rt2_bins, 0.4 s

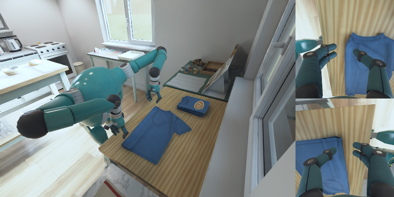R 360 -167 80, -2 0 -100, -100 2 2, 40, tips 0 -29 145, 12 28 146, -12 28 147. L 354 217 87, -5 1 -100, 100 -2 -5, 41, tips 0 30 145, 12 -28 146, -12 -28 146. Base. Camera 815 -514 687, -48 68 -56, 83 55 -5

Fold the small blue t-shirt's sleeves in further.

0 129 128 129 128 128 128 179 128 129 128 128 126 128 128 125 128 129 127 128 127 126 128 177 128 126 128 128 130 128 128 130 128 128 128 128
